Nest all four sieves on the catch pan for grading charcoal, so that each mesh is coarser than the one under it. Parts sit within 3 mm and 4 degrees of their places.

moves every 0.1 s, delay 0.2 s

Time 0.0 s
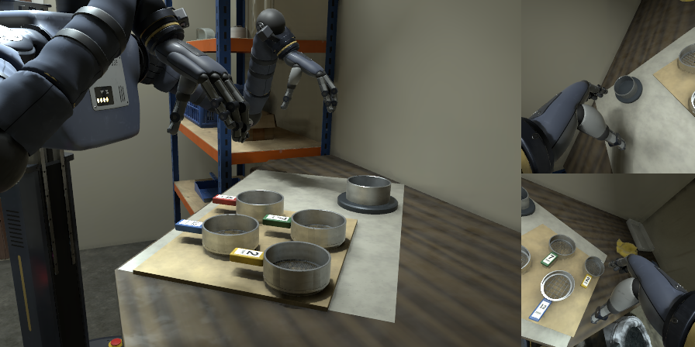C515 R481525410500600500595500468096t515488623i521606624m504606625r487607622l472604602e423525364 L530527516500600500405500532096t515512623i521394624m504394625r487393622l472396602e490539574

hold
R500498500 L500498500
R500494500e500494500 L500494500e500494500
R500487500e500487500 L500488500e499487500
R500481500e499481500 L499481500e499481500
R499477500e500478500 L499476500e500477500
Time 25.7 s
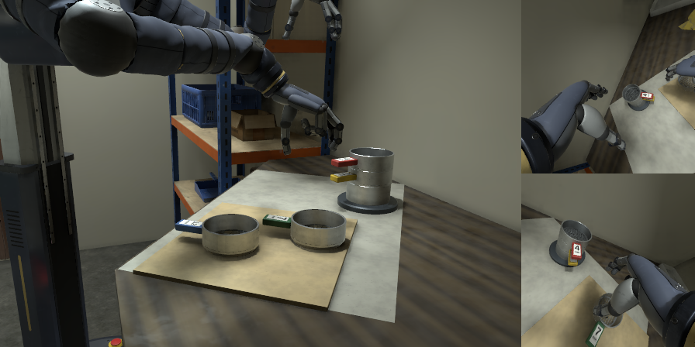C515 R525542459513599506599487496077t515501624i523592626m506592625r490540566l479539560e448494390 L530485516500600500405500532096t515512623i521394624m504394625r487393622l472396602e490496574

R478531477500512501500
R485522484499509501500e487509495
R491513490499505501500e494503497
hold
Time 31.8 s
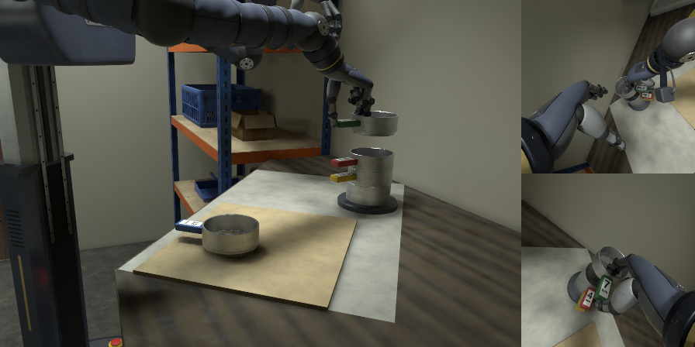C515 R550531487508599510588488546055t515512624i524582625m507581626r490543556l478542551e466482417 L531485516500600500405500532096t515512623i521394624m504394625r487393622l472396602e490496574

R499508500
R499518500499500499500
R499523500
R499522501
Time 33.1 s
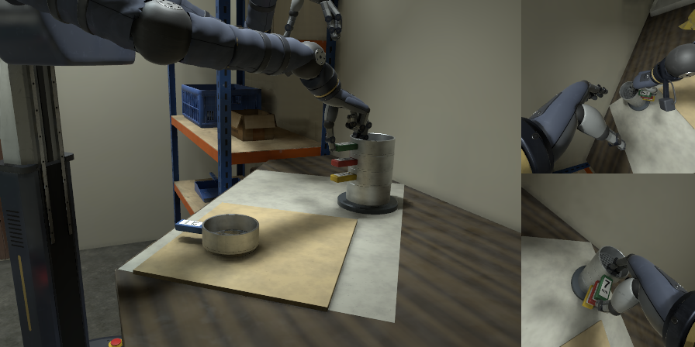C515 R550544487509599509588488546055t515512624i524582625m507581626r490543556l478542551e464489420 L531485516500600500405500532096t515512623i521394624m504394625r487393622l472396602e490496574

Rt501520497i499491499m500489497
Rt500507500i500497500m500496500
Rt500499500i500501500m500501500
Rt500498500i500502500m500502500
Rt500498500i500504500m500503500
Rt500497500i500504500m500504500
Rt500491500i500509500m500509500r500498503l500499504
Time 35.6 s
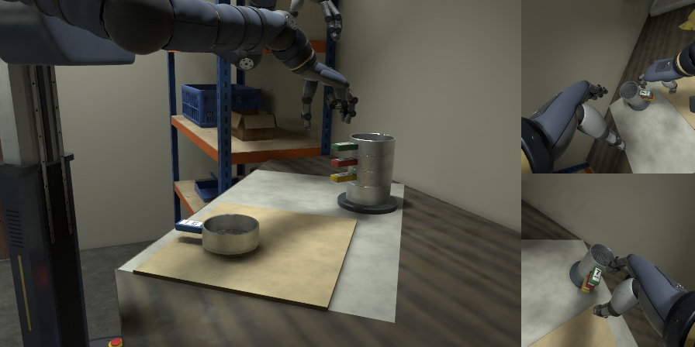C515 R535531477510599508594488532077t515501624i524592625m507593625r490540566l479539559e460485403 L530485516500600500405500532096t515512623i521394624m504394625r487393622l472396602e490496574

R454508472500513501500
R455513472500512501500
R456517472500512501500e471513476
R457521473500512501500e470513479
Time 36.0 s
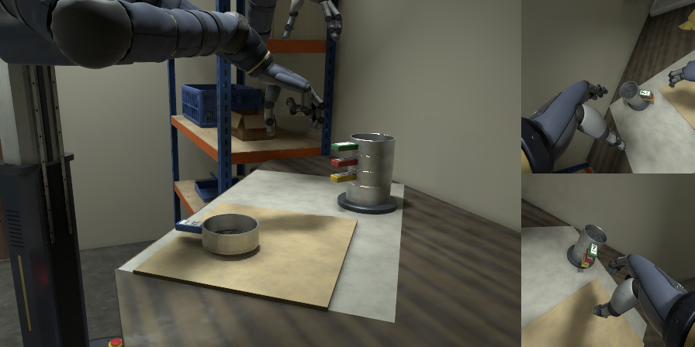C515 R516533465512599507598487513077t515501624i524592625m507593625r490540566l479539559e449490388 L531485516500600500405500532096t515512623i521394624m504394625r487393622l472396602e490496574

R457524474500512501500e468514481
R457526475500512501500
R458525475500512501500
R459525474500512501500
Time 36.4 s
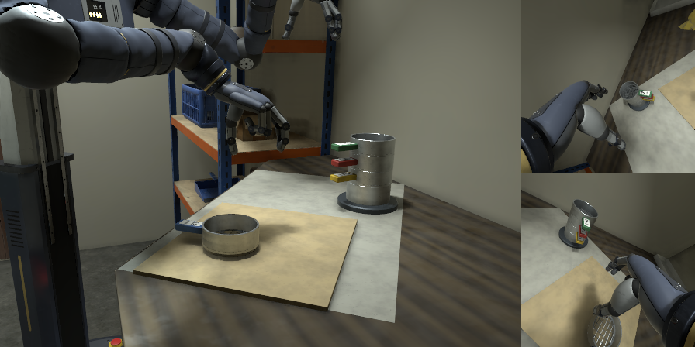C515 R498542453512599505599488496077t515501624i524592625m507593625r490540566l479539559e436496378 L531485516500600500405500532096t515512623i521394624m504394625r487393622l472396602e490496574

R460524475500511500500
R461523476500511500500e466506488
R464521478500510500500e470502490
R473515484500507501500e476502493
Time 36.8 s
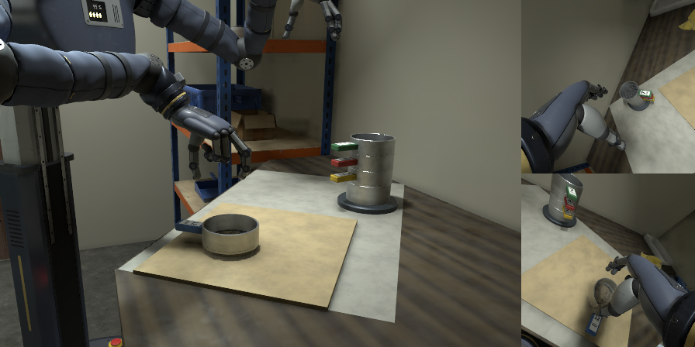C515 R480552442513599503597488479077t515501624i524592625m507593625r490540566l479539559e419502372 L530485516500600500405500532096t515512623i521394624m504394625r487393622l472396602e490496574

R483510490499505501500e484502496
R492506495
R498502498500501500500
hold
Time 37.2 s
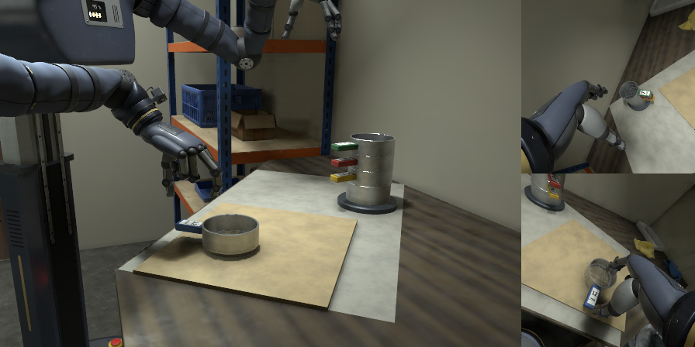C515 R470558436513599502594488469077t515501624i524592625m507593625r490540566l479539559e409503368 L530485516500600500405500532096t515512623i521394624m504394625r487393622l472396602e490496574

hold
hold
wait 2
R500509500
R500519500
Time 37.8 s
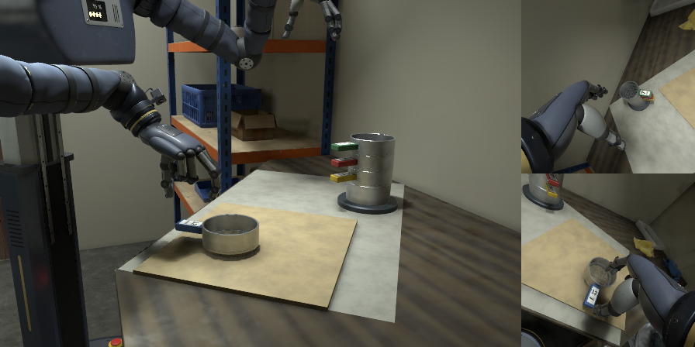C515 R470558435513599502594488469077t515501624i524592625m507593625r490540566l479539559e408503368 L530485516500600500405500532096t515512623i521394624m504394625r487393622l472396602e490496574

R499526500
R500528500
R500525501e500507505
R500518501e502505504
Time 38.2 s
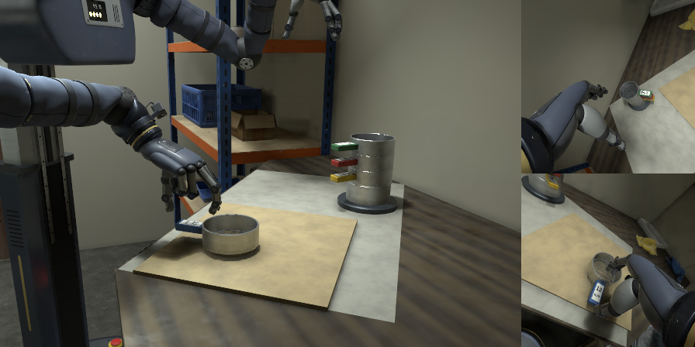C515 R470566435513599502594488469077t515501624i524592625m507593625r490540566l479539559e407505370 L530485516500600500405500532096t515512623i521394624m504394625r487393622l472396602e490496574

R499510500
hold
hold
Rt500504500i500496500m500496500
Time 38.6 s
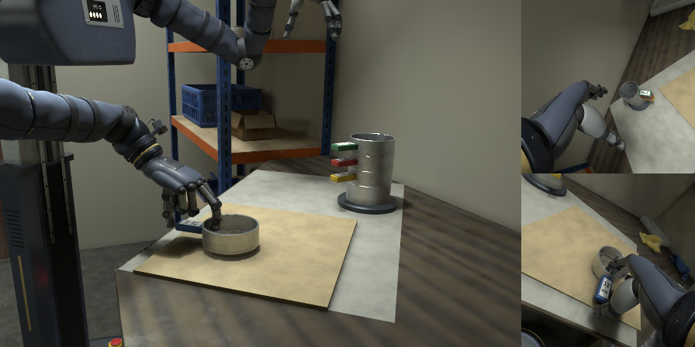C515 R470573435513599502594488469077t515501624i524592625m507593625r490540566l479539559e407507371 L531485516500600500405500532096t515512623i521394624m504394625r487393622l472396602e490496574

Rt500512500i500488500m500488500
Rt500512500i500488500m500488500
Rt500511500i500490500m500489500
Rt500505500i500499500m500499499r500500499
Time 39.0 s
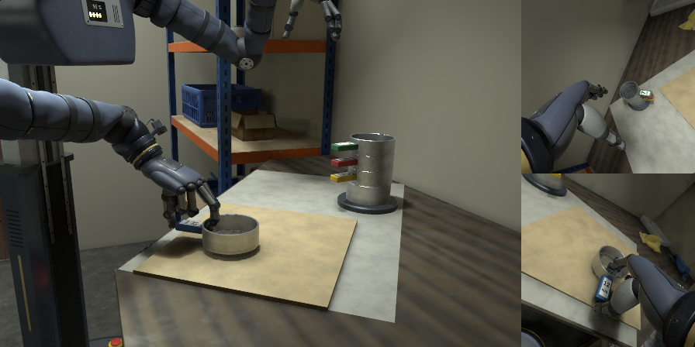C515 R470573435513599502594488469061t515508625i524584626m507585626r490540566l479539559e407507371 L530485516500600500405500532096t515512623i521394624m504394625r487393622l472396602e490496574

Rt501517498i499494499m499495498r500500497l500500498
R500500500t502529495i499489499m499490497
Rt502528495i499487498m499488497r500500497l501500497
Rt502531494i499482498m500483497r500500497
Rr500500497l501501498
Rr500500497l500500498
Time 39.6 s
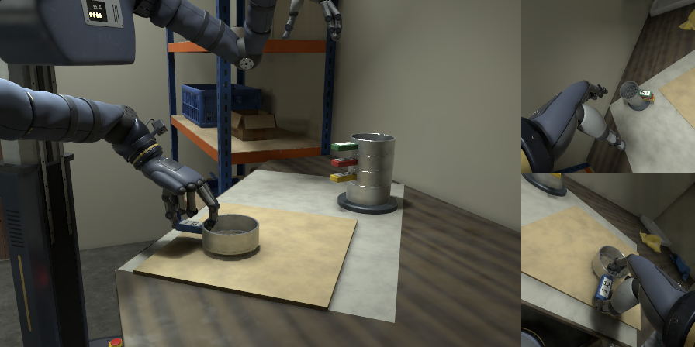C515 R470573435513599502594489469055t515512624i523582625m506582625r490540563l479539556e407507371 L530485516500600500405500532096t515512623i521394624m504394625r487393622l472396602e490496574

Rt502531494i499484498r500500497l500500498
Rt502529494i499485498m499486497l500500498
R500498500t502527495i499486498m499487497r500501498l500501498
R500490500r500501498l500501498
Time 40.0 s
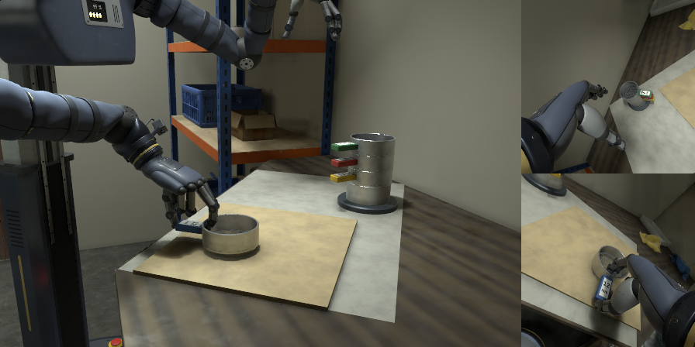C515 R470573435513599502594488469055t515512625i523581625m507581625r490540559l479540554e407507371 L530485516500600500405500532096t515512623i521394624m504394625r487393622l472396602e490496574

R501479500t502526495i499487498
R502467501r500501499l500501499
R505457503500499500500m499488497l500501499e511487494
R513453508499496500500t501525496r500502499e520485496
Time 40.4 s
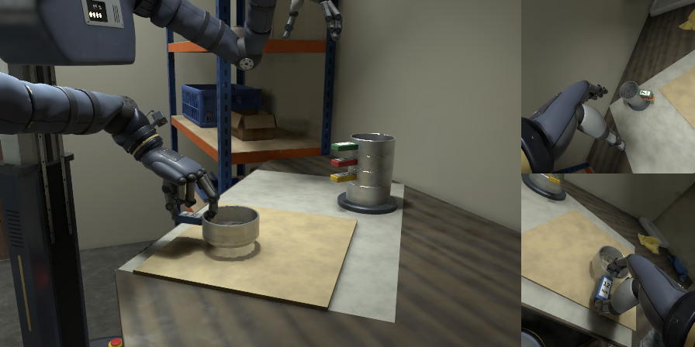C515 R470567436513599502594489469055t515511624i523581625m507581625r490541557l478541552e407506370 L531485516500600500405500532096t515512623i521394624m504394625r487393622l472396602e490496574

R522455514499493500500e527487501
R530462519500491500500e532490506
R535468522500490500500e536490509
R538471524500489500500e538489512
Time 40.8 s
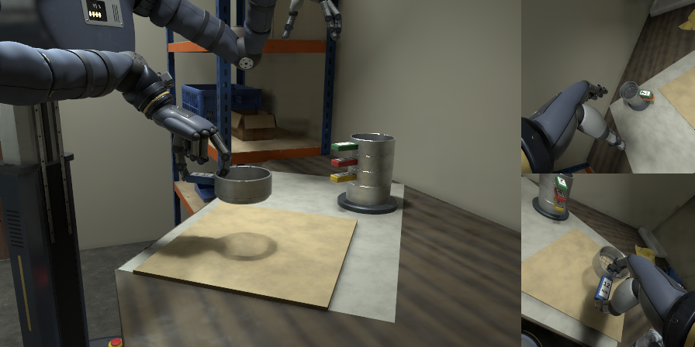C515 R477548440512599502596488476055t515511624i523581625m506581625r490542556l478542551e414501369 L530485516500600500405500532096t515512623i521394624m504394625r487393622l472396602e490496574

R539472524500489499500e536487514
R539473524500489499500e534486515
R539474525500489499500e533485516
R540477526501489499500e532485517
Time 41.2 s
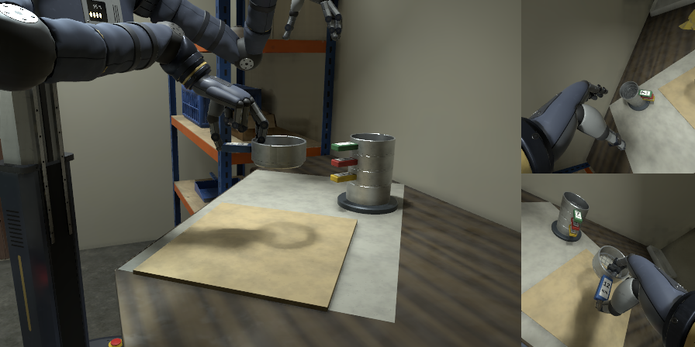C515 R493536450512599504599489491055t515511624i523581625m506581625r490543556l478542551e430496374 L531485516500600500405500532096t515512623i521394624m504394625r487393622l472396602e490496574

R541479526501488499500
R542482526500488499500
R543484526500488499500
R543488527500488500500
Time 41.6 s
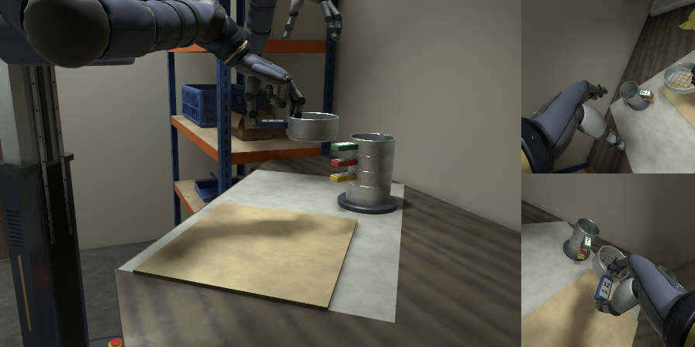C515 R511527462511599507599489509055t515511624i523581625m506581625r490543556l478542551e444490382 L531485516500600500405500532096t515512623i521394624m504394625r487393622l472396602e490496574

R544491527500487499500
R545495527501487499500
R545497527501488499500e522489534
R542499526500489499500e521489537
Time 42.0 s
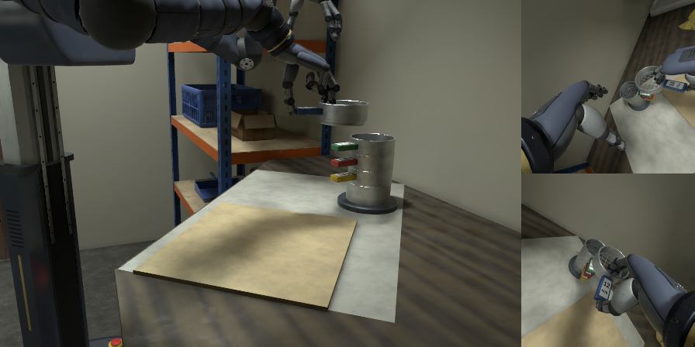C515 R529522474509599508596489527055t515511624i523581625m506581625r490543556l478542551e456484394 L531485516500600500405500532096t515512623i521394624m504394625r487393622l472396602e490496574

R538500523500489499500e517491536
R529500517501492498500
R519500511501495498500
R509501505
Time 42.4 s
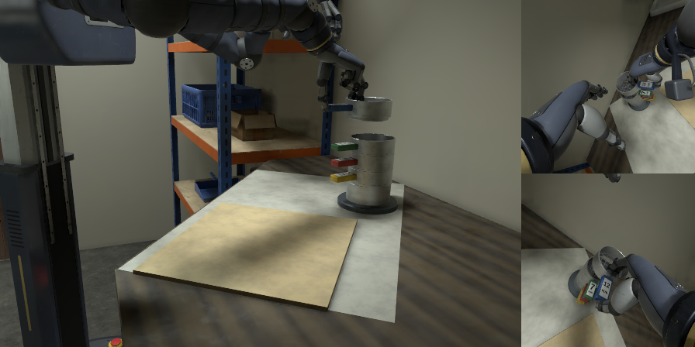C515 R546522485507599510590489543055t515511624i523581625m506581625r490543556l478542551e464480410 L531485516500600500405500532096t515512623i521394624m504394625r487393622l472396602e490496574

R503500500500499499500
hold
hold
hold
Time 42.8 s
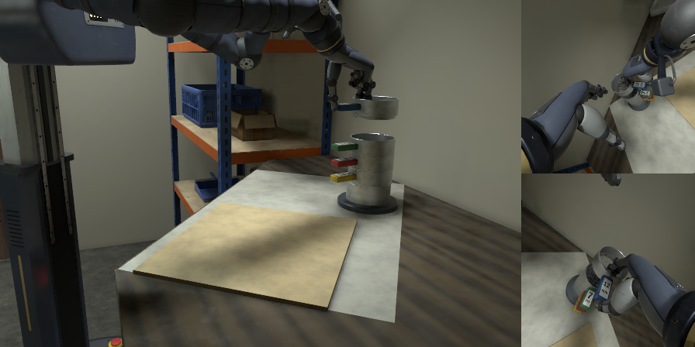C515 R550522487508599510588488546055t515511624i523581625m506581625r490543556l478542551e466479416 L531485516500600500405500532096t515512623i521394624m504394625r487393622l472396602e490496574

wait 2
R499509500
R500518500
R500523501499500500500
R500522501e500504503
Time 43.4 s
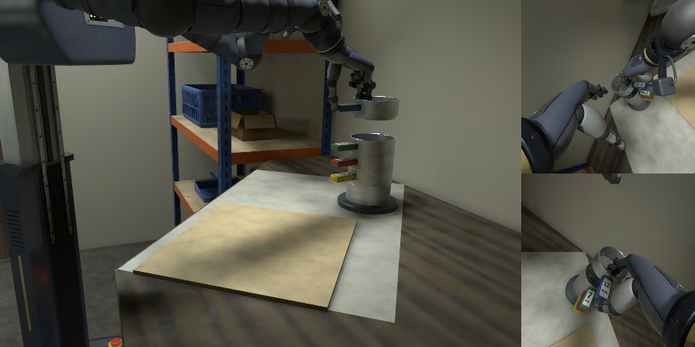C515 R550523487508599510588488546055t515511624i523581625m506581625r490543556l478542551e466480416 L531485516500600500405500532096t515512623i521394624m504394625r487393622l472396602e490496574

R500518501e501498501
R500511500e501499501
R499507500e500501501
R499507499
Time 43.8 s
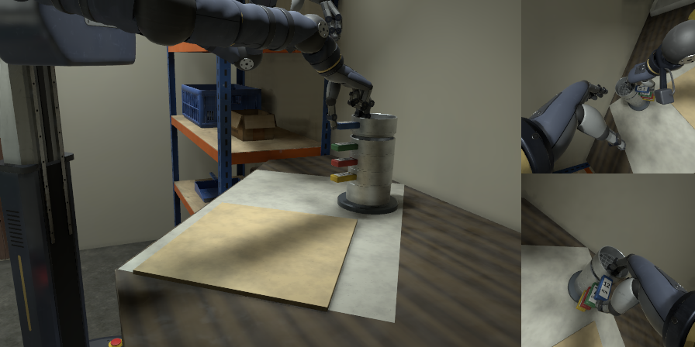C515 R550533487508599509588489546055t515511624i523581625m506581625r490543556l478542551e466482417 L531485516500600500405500532096t515512623i521394624m504394625r487393622l472396602e490496574

R500504499
hold
hold
R500501500t500513499i500494500m500494499
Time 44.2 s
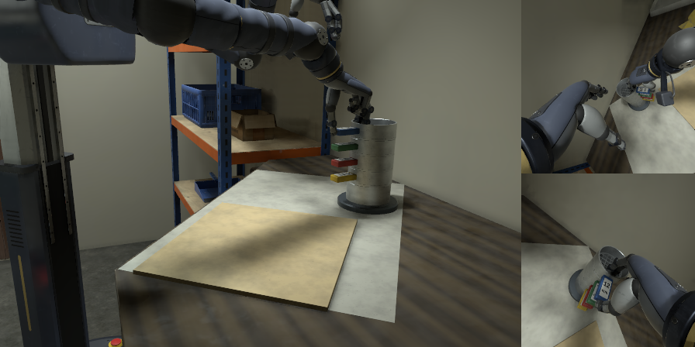C515 R550535487508599509588489546055t515511624i523581625m506581625r490543556l478542551e466482418 L530485516500600500405500532096t515512623i521394624m504394625r487393622l472396602e490496574

Rt500501500i500500501m500499500
Rt500499500i500502500m500502500
Rt500498500i500503500m500503500
Rt500497500i500503500m500504500
Rt500493500i500507500m500507500r500499502l500499501
Rt500492500i500508500m500508500r500497503l501497503
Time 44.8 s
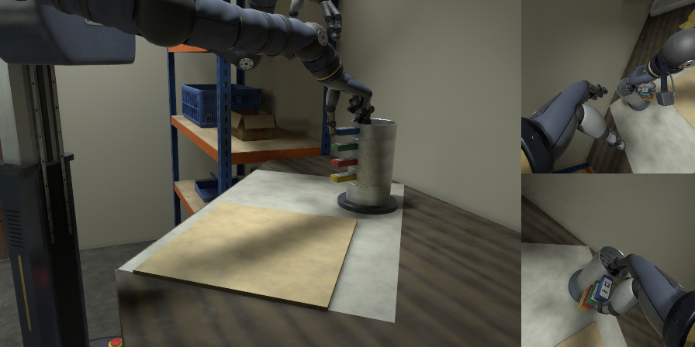C515 R550536487508599510588489546061t515508624i523584626m506584625r490543556l478542551e466483418 L530485516500600500405500532096t515512623i521394624m504394625r487393622l472396602e490496574

Rt500495500r500498506l500499504
Rr500499504l500499503
Rr500500503l500501504
Rr500500502l501499504
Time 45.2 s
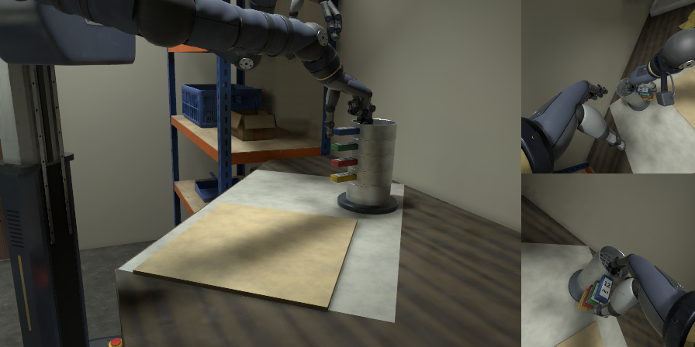C515 R550536487508599510588489546076t515501624i523592626m506592625r491540561l478540554e466483418 L530485516500600500405500532096t515512623i521394624m504394625r487393622l472396602e490496574

Rr500500502l501499504
Rr500500502
Rr500500502
hold
R499495500t500492500i501509500m500509500r499500501
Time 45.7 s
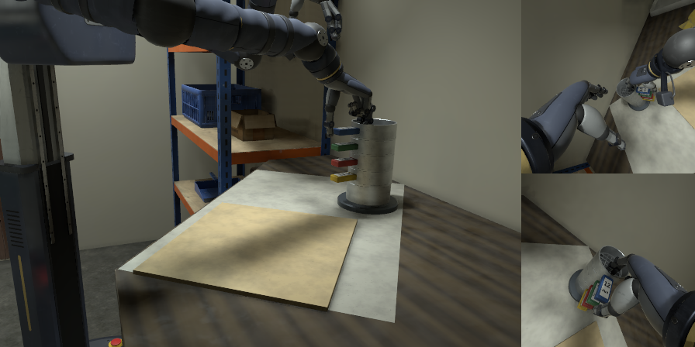C515 R550536487508599510588488546077t515501624i523592626m506592625r491540565l479539559e466483418 L531485516500600500405500532096t515512623i521394624m504394625r487393622l472396602e490496574

R499486500t500489499i500509500m500512500
R497474498r500500501
R491465495i500504499
R480465489
R466475483e490488462
